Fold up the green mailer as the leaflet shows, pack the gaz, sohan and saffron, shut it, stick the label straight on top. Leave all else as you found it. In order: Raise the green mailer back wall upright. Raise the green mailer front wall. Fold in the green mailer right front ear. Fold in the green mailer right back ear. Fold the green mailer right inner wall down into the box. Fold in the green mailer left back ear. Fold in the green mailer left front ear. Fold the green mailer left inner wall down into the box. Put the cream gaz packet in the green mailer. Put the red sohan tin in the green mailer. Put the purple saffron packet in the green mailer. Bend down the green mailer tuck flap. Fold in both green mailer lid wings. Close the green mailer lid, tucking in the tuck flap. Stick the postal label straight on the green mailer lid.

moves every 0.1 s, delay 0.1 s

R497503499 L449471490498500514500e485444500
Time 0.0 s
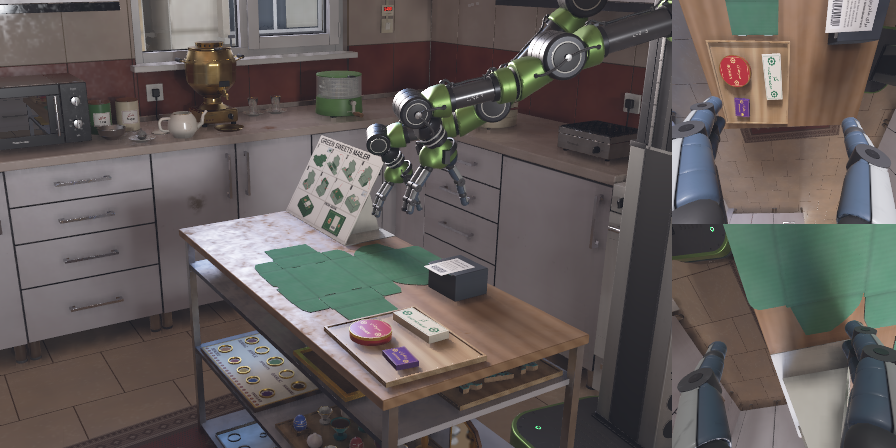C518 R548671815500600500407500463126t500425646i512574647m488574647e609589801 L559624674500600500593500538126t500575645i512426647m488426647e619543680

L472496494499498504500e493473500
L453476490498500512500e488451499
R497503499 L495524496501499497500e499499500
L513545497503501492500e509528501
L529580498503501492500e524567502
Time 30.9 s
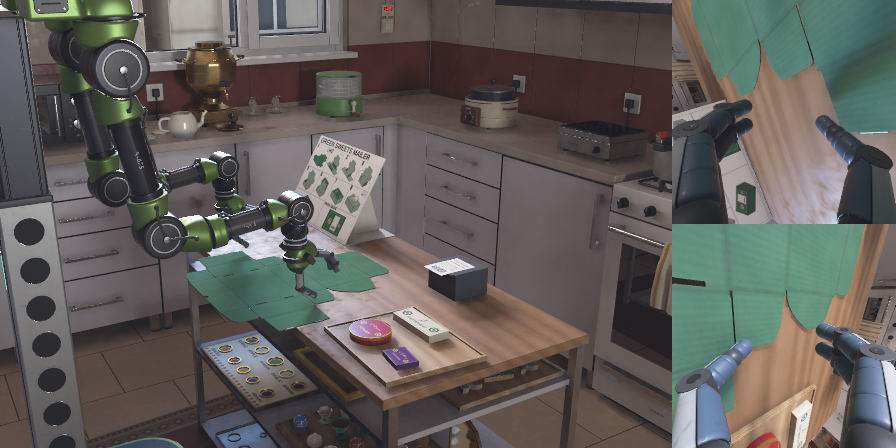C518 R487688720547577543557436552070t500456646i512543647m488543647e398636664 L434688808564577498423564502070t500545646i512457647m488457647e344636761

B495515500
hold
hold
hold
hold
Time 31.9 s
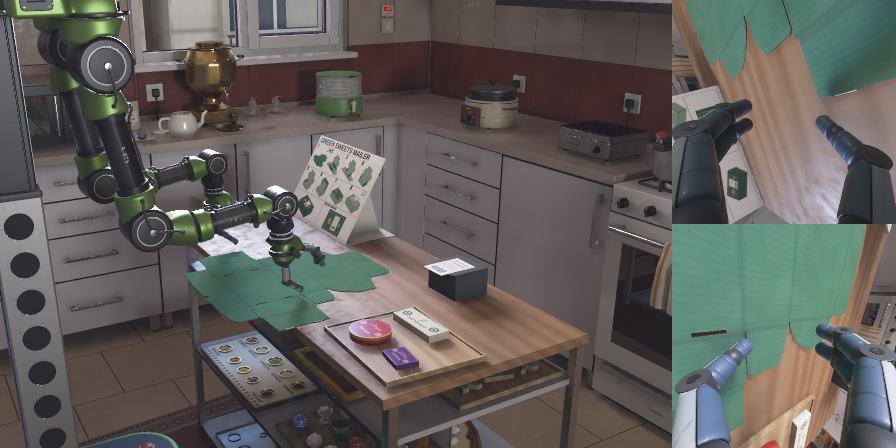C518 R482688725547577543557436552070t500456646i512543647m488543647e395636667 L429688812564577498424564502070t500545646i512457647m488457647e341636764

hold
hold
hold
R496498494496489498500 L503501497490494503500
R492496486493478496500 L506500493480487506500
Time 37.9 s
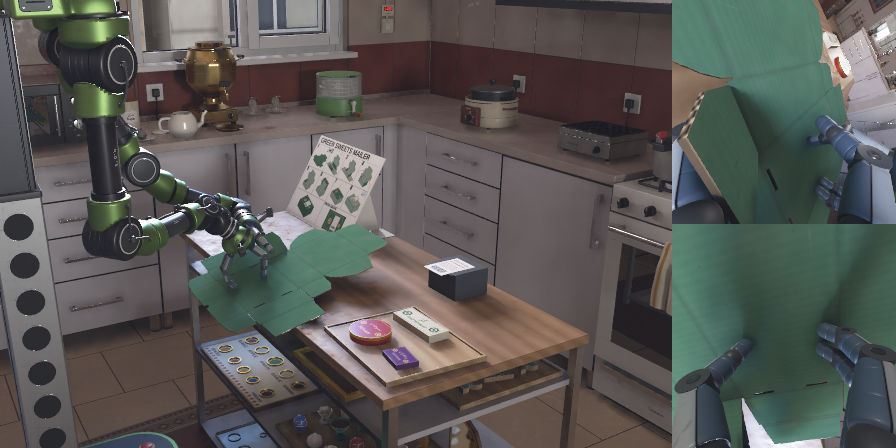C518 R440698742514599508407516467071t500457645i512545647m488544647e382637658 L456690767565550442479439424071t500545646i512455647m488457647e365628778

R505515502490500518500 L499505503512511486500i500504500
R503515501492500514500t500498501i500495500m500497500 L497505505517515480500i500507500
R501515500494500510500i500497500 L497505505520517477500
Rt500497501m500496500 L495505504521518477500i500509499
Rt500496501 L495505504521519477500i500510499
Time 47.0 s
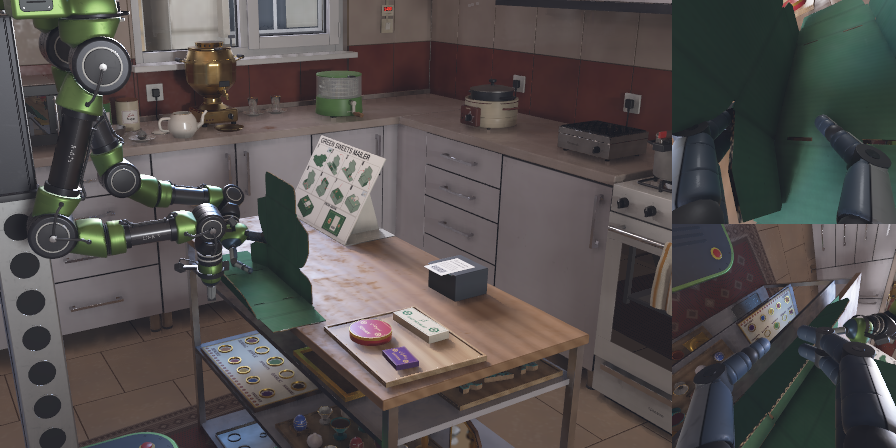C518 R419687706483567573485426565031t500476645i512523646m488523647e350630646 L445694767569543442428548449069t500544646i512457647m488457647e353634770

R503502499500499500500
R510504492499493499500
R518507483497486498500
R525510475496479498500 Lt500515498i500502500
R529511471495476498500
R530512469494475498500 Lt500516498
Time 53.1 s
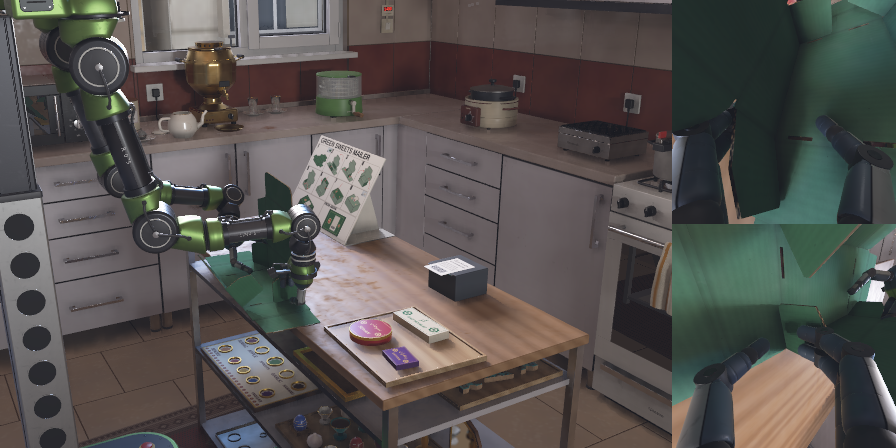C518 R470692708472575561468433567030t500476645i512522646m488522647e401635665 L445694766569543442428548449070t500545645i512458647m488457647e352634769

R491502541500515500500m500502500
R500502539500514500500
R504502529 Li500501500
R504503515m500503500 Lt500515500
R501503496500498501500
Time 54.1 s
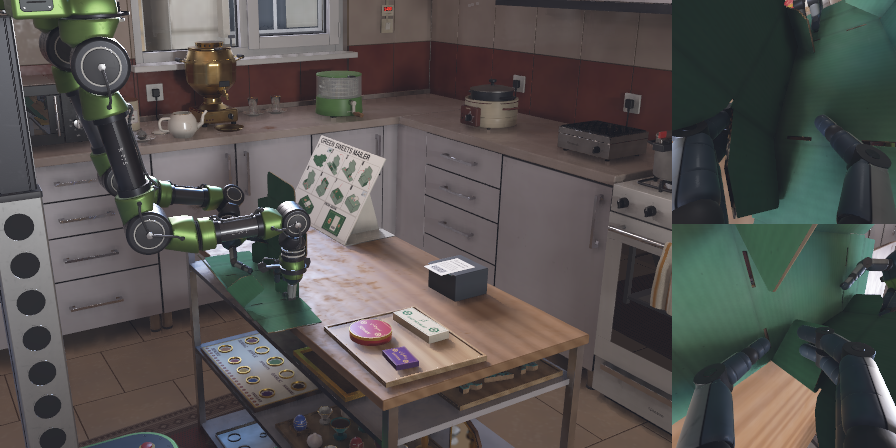C518 R467692711475574562471433569031t500476645i512523646m488525647e397636664 L445694766569543442428547449067t500541646i512455647m488459647e352634769

R511497450500491500500m500499500
R507494446 Li500508500m500503500
R502495457 Li500506500m500501500
R500498474 Lt500503501
Rm500499500 Li500505500m500499500
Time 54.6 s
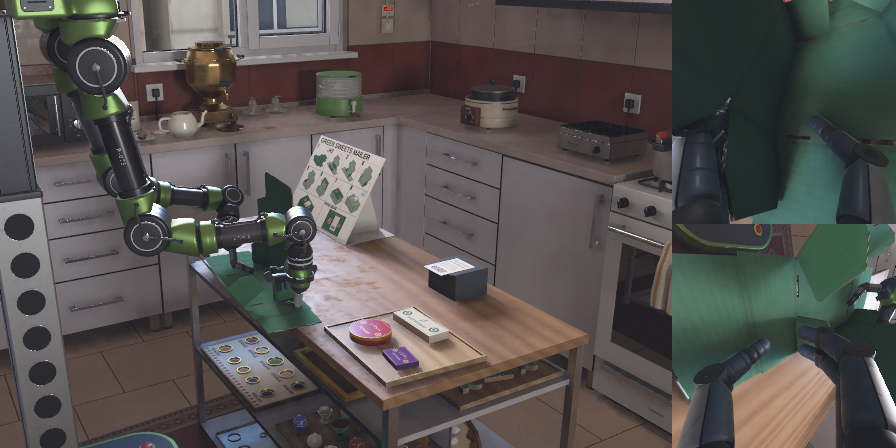C518 R469690694470574560466433566031t500476645i512523646m488524647e398636662 L445695766569543443428549450060t500537645i512456647m488463647e352634769

hold
hold
Lt500504501i500504500
R500502498
R490500481500501500500
R479497461500502501500 Lm500499500
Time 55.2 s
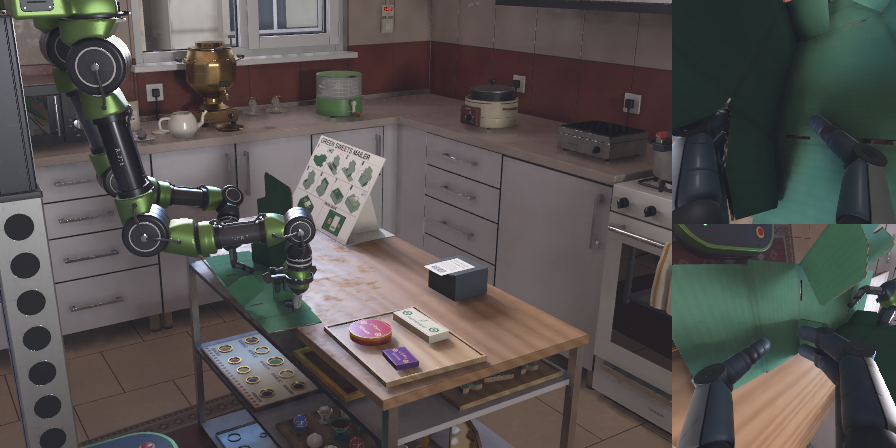C518 R468690692470574560466433566030t500476645i512523646m488523647e397636661 L445695766569543443428549450061t500537645i512456647m488462647e352634769

R468497445
R463500439499503500500
R461513441499502500500
R463528447
R472546461
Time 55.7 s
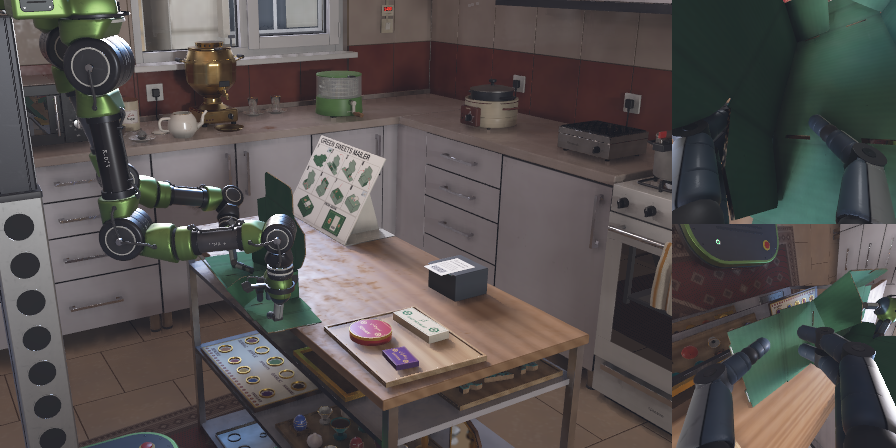C518 R456690672472574561468433567030t500476645i512523646m488523647e382637660 L445695766569544443428549450061t500536645i512456647m488461647e352634769

R483558475
R499552489500498501500
R511539499499497500500
R519522504499496500500 Lt500505500
R522512506499496500500
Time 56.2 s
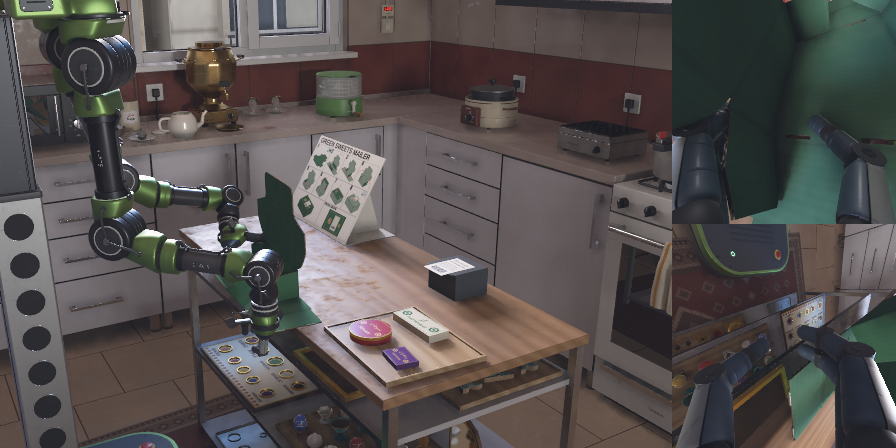C518 R451706664471574561468432566030t500476645i512523646m488523647e383637660 L445695766569544443428549450061t500537645i512456647m488461647e352634769

R523506506499496500500
R523503506500496500500
R523502507500496499500
R520501506500496500500
R509495501
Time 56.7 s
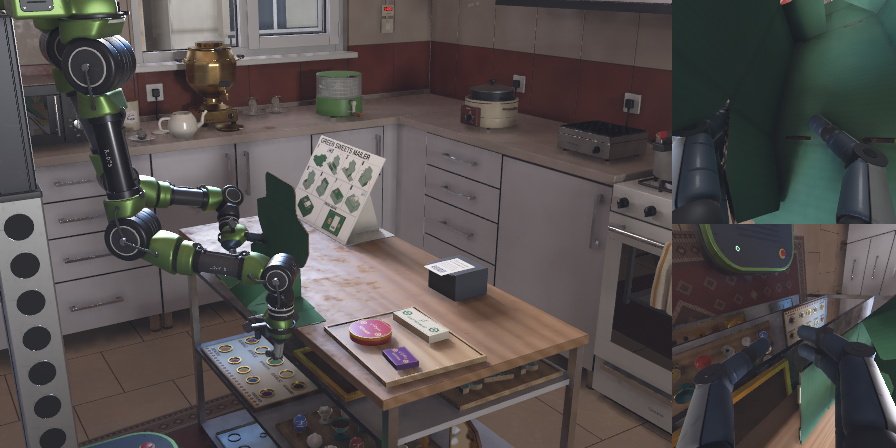C518 R460709666468574559464433565030t500476645i512523646m488523647e393636658 L445695766570543443429549450061t500537645i512455647m488461647e352634769

R496488496
R489474497m500500499
R488462502
R491452507
R494451509m500501500
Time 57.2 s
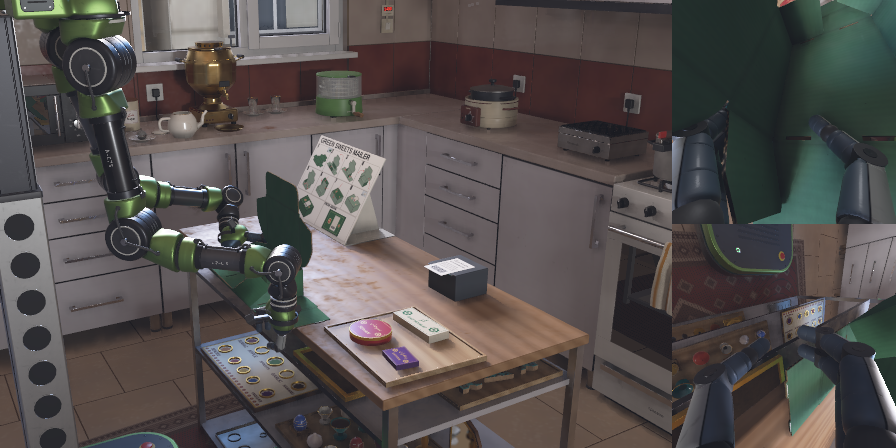C518 R458700666467575558462433564030t500476645i512523646m488522646e389637659 L445695766570543443429549449061t500536645i512455647m488461647e352634769

R497463507
hold
hold
hold
R501501501
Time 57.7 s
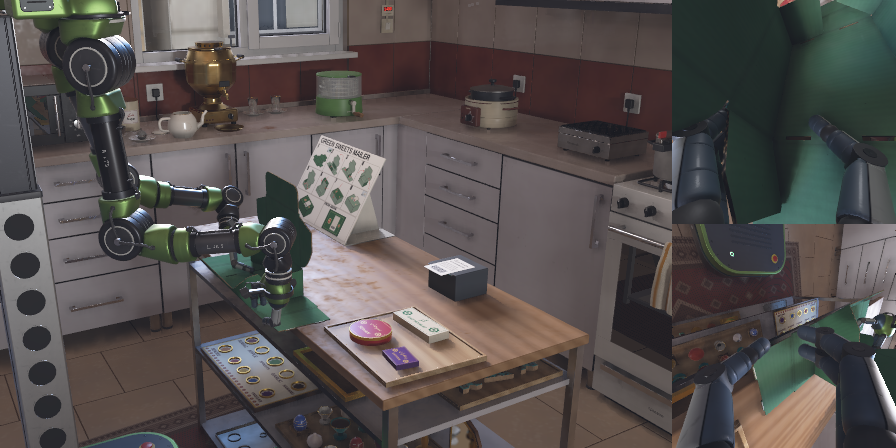C518 R457688668467574558462433564030t500476645i512523646m488523646e387637659 L445695766570543443429549449061t500536645i512455647m488461647e352634769

hold
R501503501501500500500t500495500i500505500m500505500
R501506499505505501500t500487500i500513500m500513500
R500509496510511503500t500481500i500519500m500519500
R499512494514517504500
R499514493515519505500
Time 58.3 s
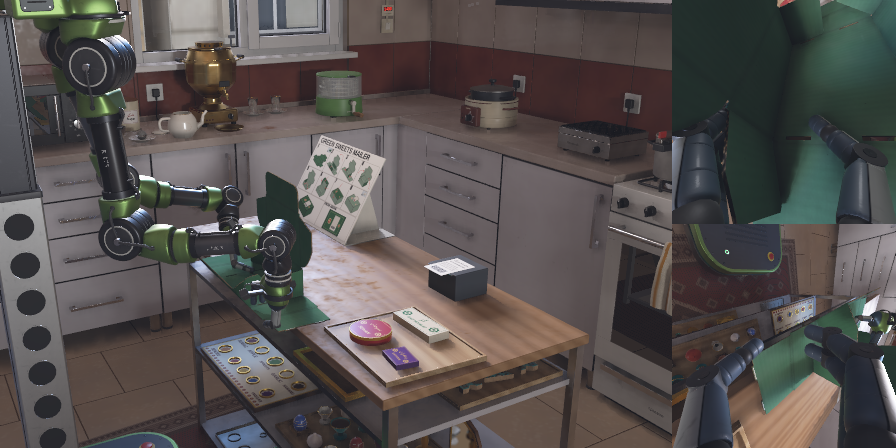C518 R457689667469570564467429562058t500461646i512536647m488537646e387637659 L445695766570543443429549449061t500536645i512455647m488461647e352634769

R499514493516520505500i500504500m500504500
R498515494516520505500
R498516494516520505500
R498517494516520504500
R498520494516520503500
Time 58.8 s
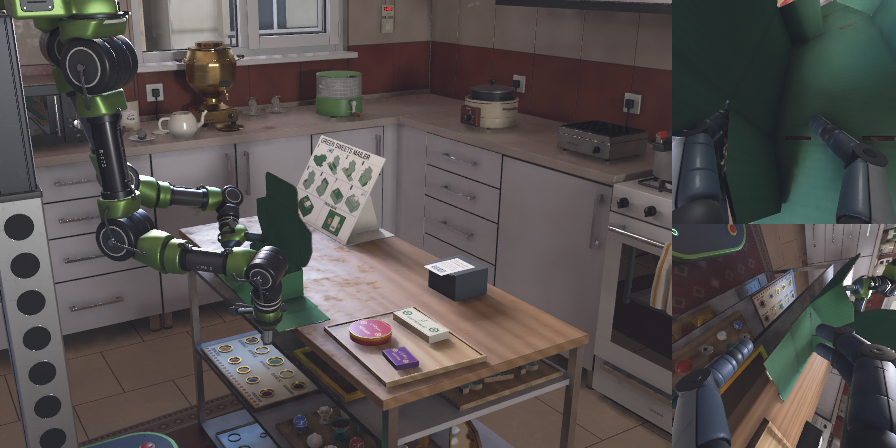C518 R456694665485552584488415551070t500456645i512542646m488543646e386637658 L445695766570543443429549449061t500536645i512455647m488461647e352634769

R499523495516520502500
R499528496516520500500
R499532497515521499500
R500535498514522498500
R499537498514522498500
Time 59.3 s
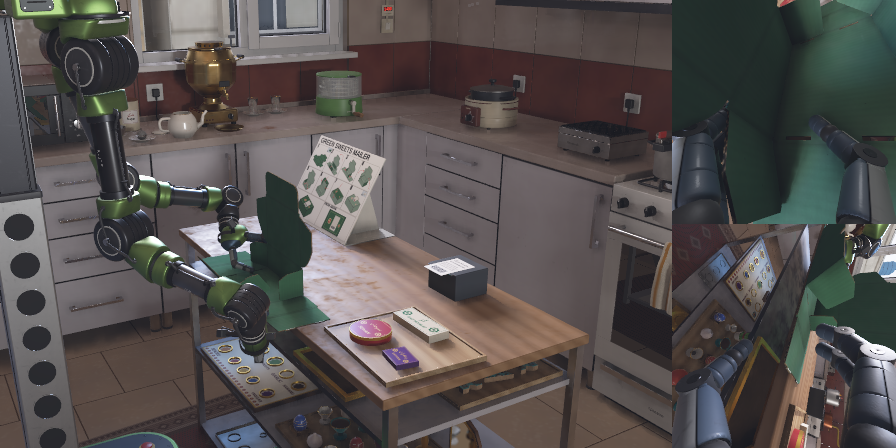C518 R456702663508533594500406533070t500456645i512542646m488543646e385637658 L445695766570543443429549449061t500536645i512455647m488461647e352634769

R500538498514522497500
R500538498514522497500
R500538498514522497500
R502537500513521497500
R511528510510515498500
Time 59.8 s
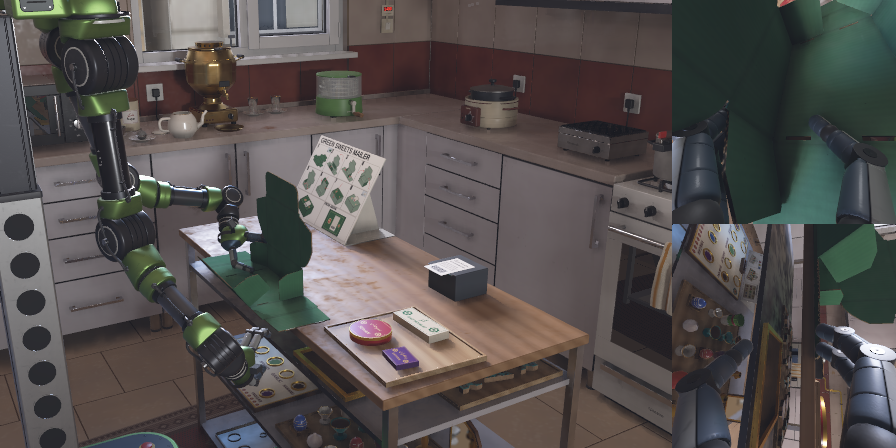C518 R456716662536513592503401513070t500456645i512542646m488543646e388637655 L445695766570543443429549449061t500536645i512455647m488461647e352634769

R522517522
R532508531
R534502534501501500500
R524488529500498500500
R512472522498495500500
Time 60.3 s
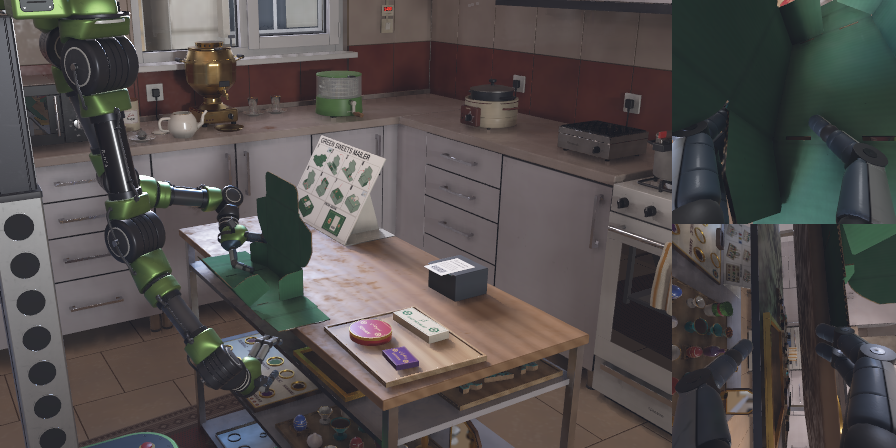C518 R465720671546505589503400505070t500456645i512542646m488543646e394636653 L445695766570543443429549449061t500536645i512455647m488461647e352634769

R501460517496491501500
R496456516494487502500
R495460515493482502500
R495466515493479503500i500501500
R494470515492479504500
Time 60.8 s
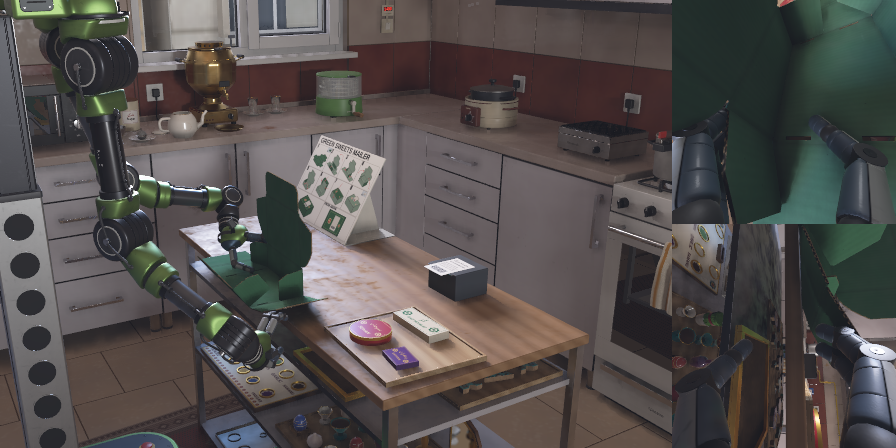C518 R465706678532512594503401512069t500456645i512542647m488543646e384637659 L445695766570543443429549449061t500536645i512455647m488461647e352634769

R492471516491481507500
R488474515491490511500
R485478514491500515500i500502500
R483483513491509518500
R484486511492513518500
